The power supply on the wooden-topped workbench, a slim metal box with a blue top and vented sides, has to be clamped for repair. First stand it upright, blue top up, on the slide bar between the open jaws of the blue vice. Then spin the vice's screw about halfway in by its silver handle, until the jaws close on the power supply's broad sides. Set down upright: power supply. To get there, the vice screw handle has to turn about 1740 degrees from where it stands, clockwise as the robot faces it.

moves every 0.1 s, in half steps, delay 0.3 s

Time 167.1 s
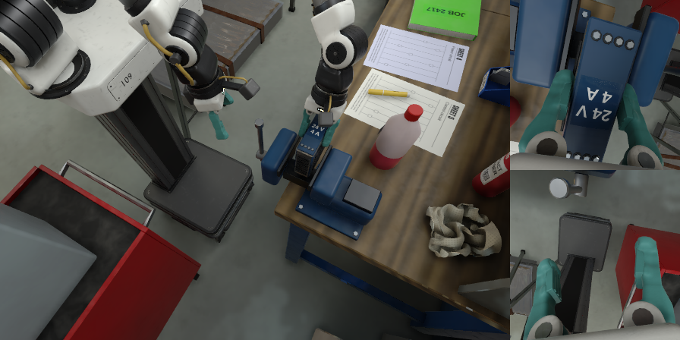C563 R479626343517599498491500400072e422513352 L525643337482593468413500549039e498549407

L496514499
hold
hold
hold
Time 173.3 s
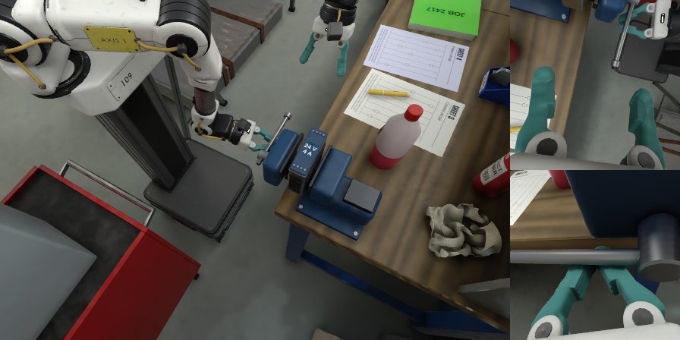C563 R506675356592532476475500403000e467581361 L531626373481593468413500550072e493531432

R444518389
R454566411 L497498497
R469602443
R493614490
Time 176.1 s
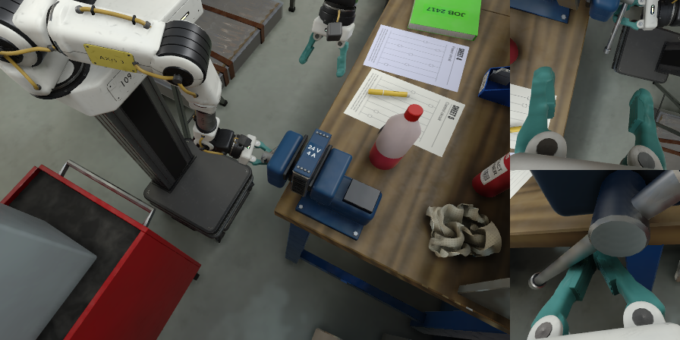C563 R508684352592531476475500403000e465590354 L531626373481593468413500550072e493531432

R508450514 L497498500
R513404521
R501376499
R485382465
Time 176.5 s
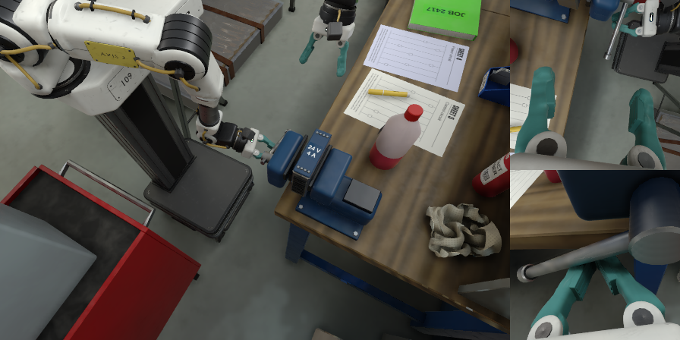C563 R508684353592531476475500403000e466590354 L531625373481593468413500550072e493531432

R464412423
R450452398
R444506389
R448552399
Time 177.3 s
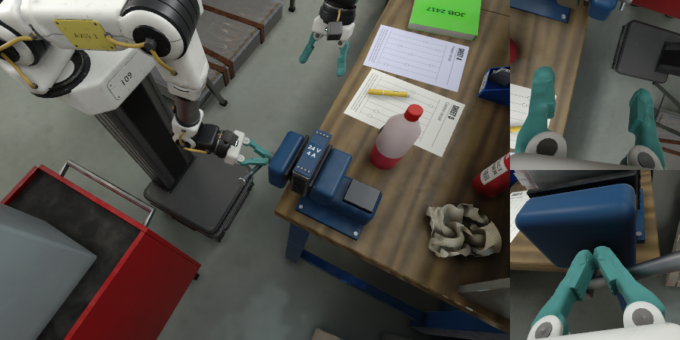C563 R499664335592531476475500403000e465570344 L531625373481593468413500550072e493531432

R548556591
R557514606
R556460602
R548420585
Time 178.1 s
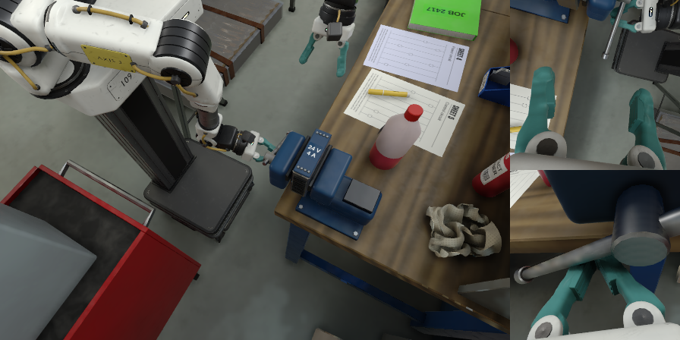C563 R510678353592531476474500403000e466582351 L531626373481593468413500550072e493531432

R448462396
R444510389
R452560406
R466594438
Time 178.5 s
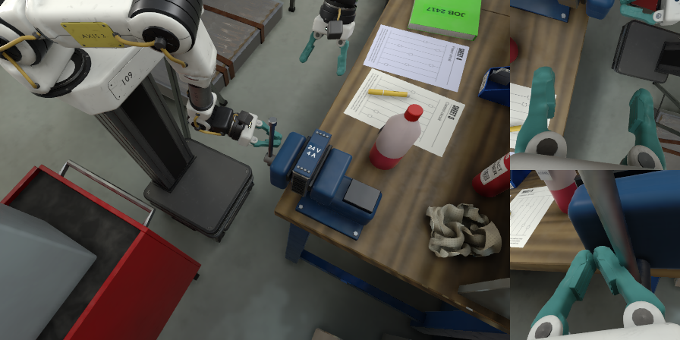C563 R507661348592531476475500403000e465568347 L531625374481593467413500550072e493531432

R489612486
R510612527 L497498503
R531588568
R548554594
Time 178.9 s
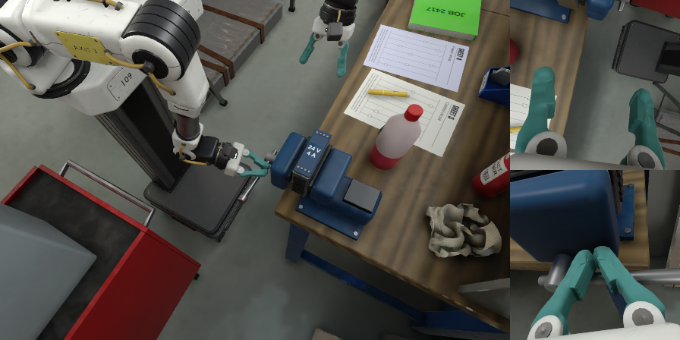C563 R500669331592531476475500403000e464576339 L531626373481593468413500550072e493531432

R556502605
R556456602
R545410577
R528386545 L499498501
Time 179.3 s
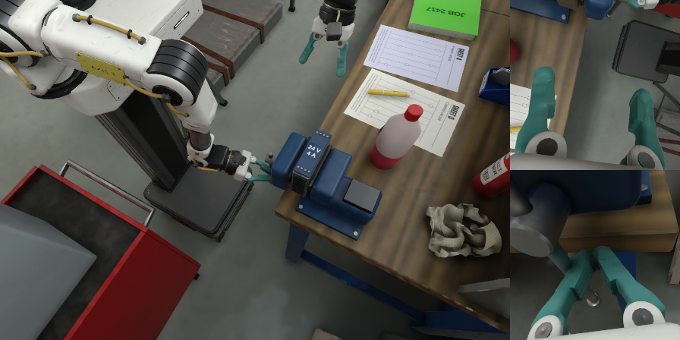C563 R504687339592530476475500403000e463593344 L531625373481593468413500550072e493531432

R506384506
R490396476
R479424453
R476450448 L496498499
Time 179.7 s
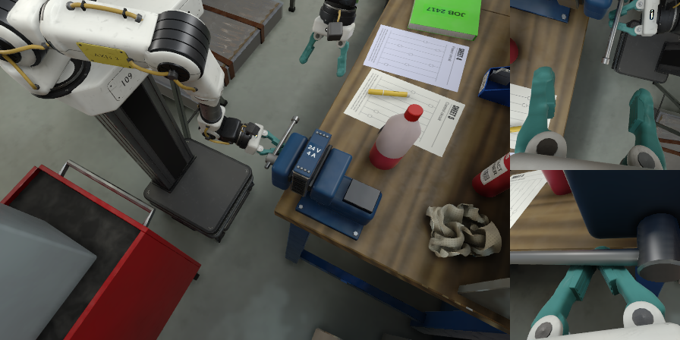C563 R512673354592532476475500403000e466577348 L531626373481593468413500550072e493531432

R479470453
R482482465
R486488472
R489492474
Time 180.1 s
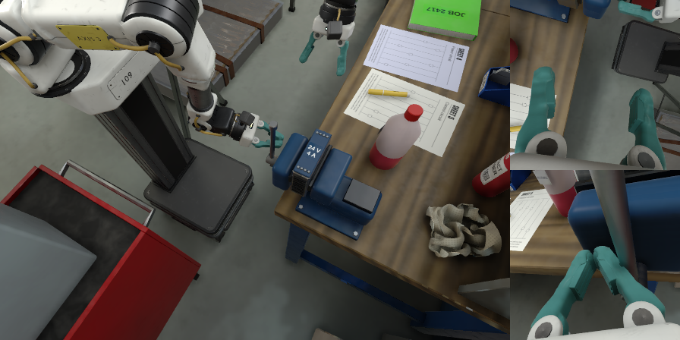C563 R509661348592531476475500403000e465567344 L531625374481593467413500550072e493531432

R490494479
L496498496
hold
hold
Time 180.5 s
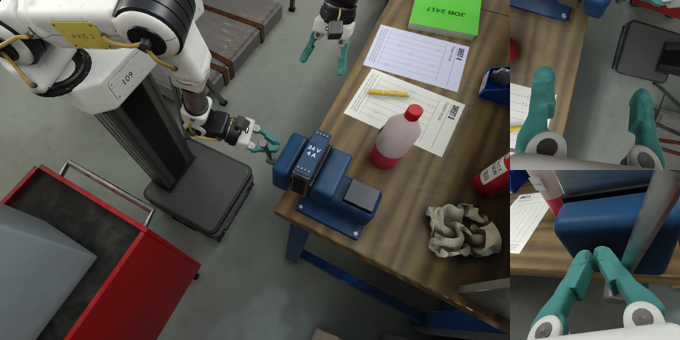C563 R507659344592531477475500403000e464565342 L531625374481593467413500550072e493531432

hold
R476496507
R456498527499502499527
R425500535
R409498536500500500540
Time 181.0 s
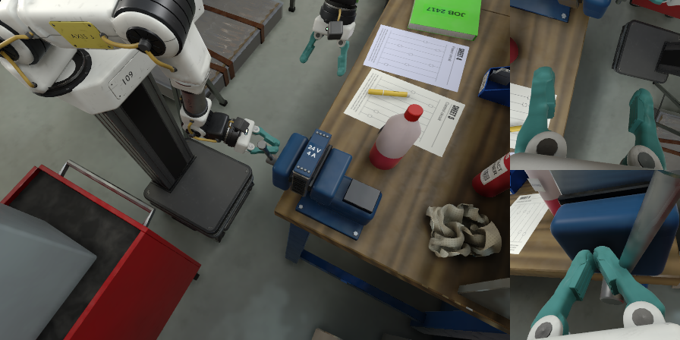C563 R507659343592531477475501403000e464565342 L531626374481593467413500550072e493531432

R408498529499500501540 L497498503
R421498525500500500540
R450498515500500500531
R477498506
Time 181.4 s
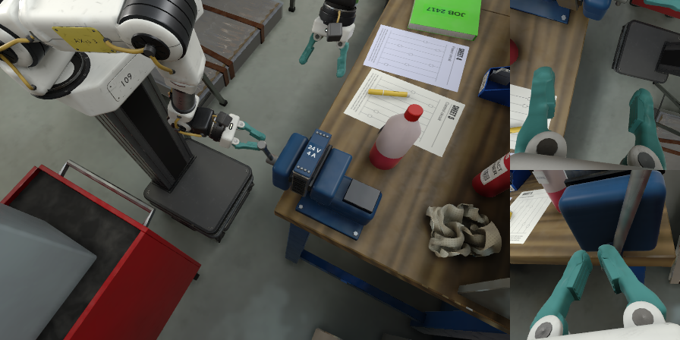C563 R495659348592531476474500403019e464568344 L531625373481593468413500550072e493531432

hold
hold
L497498500
hold
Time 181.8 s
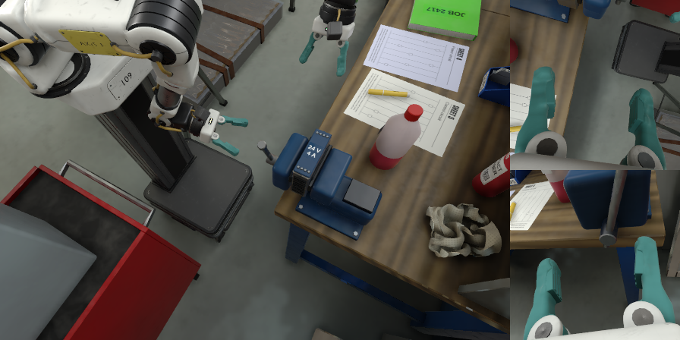C563 R485659351592531476474500403072e465571345 L531626373481593468413500550072e493531432

hold
R499498501
hold
hold
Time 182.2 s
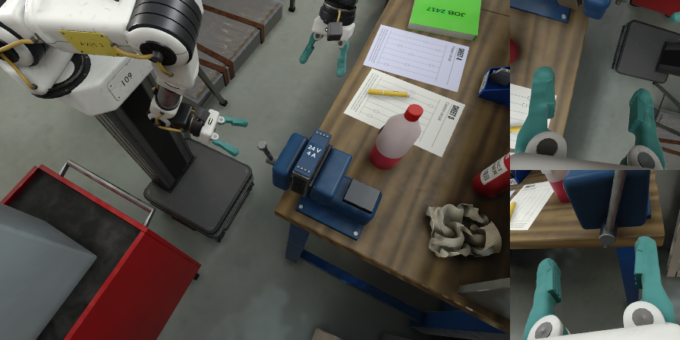C563 R485659351592531476474500403072e465571345 L531626373481593468413500550072e493531432

hold
hold
hold
hold
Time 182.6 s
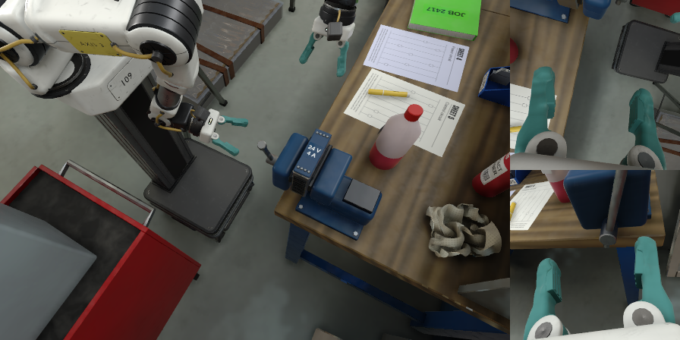C563 R485659351592531476474500403072e465571345 L531626373481593468413500550072e493531432

done
